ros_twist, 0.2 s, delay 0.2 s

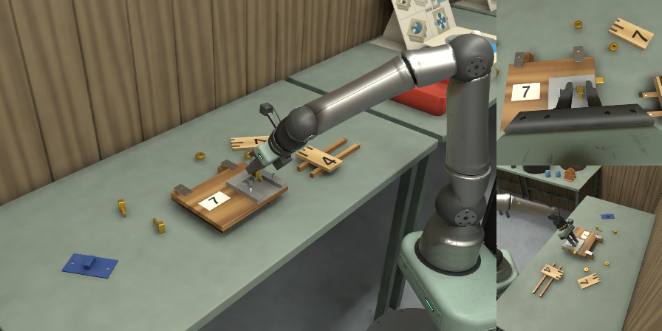R 513 -182 901, 36 -52 -78, -83 -56 -1, 25. Base. Camera 764 920 1641, -17 -82 -55, -98 21 0

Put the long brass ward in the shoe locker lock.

twist: {linear: {x: 0.203, y: 0.085, z: 0.022}, angular: {x: 0.15, y: 0.20, z: 1.04}}
gripper: {position: 0.025}
cmd_vel: {linear: {x: 0.000, y: 0.000}, angular: {z: 0.00}}
